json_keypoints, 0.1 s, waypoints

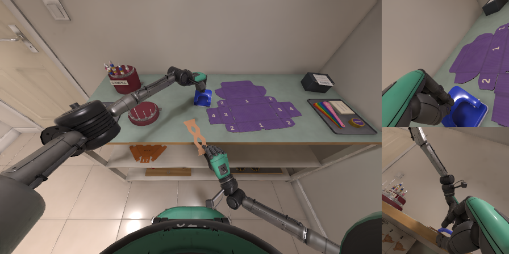R 396 -60 786, 84 43 -34, 30 15 94, 5, tips 15 33 125, 15 63 125, 7 43 74, -10 40 66, -21 39 60. L 701 -60 882, 23 -20 -95, -75 59 -31, 0, tips 12 -43 123, 23 -48 125, 4 -51 126, -12 -51 122, -27 -53 109. Base. Head 0 46. Camera 127 0 1303, 61 0 -79, 0 -100 0
{"right": {"points": [295.0, -111.2, 826.5, 391.9, -61.7, 774.3, 399.4, -58.0, 797.9], "thumb": [15.3, 33.1, 124.6], "index": [15.4, 62.7, 125.4], "middle": [6.5, 43.4, 74.4], "ring": [-9.7, 40.0, 65.7], "little": [-21.3, 38.8, 59.8]}, "left": {"points": [672.9, -35.9, 996.3, 693.1, -54.2, 879.1, 708.1, -66.0, 885.2], "thumb": [12.0, -43.2, 122.7], "index": [22.5, -48.2, 125.0], "middle": [3.7, -51.2, 126.2], "ring": [-12.2, -51.1, 121.7], "little": [-27.3, -53.1, 109.3]}, "base": [0.0, 0.0, 0.000], "head": [0.001, 0.802]}

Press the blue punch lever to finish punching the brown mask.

{"right": {"points": [295.5, -110.7, 826.7, 393.3, -61.0, 776.9, 399.3, -58.1, 795.8], "thumb": [15.3, 38.0, 124.6], "index": [16.4, 57.7, 125.4], "middle": [6.4, 43.9, 74.4], "ring": [-9.7, 40.8, 66.2], "little": [-21.1, 38.8, 59.8]}, "left": {"points": [672.6, -36.1, 995.3, 693.0, -54.3, 878.0, 708.1, -65.9, 884.1], "thumb": [13.8, -44.3, 122.2], "index": [22.5, -50.4, 125.0], "middle": [3.2, -49.9, 124.7]}, "base": [0.3, 0.0, 0.000], "head": [0.007, 0.785]}
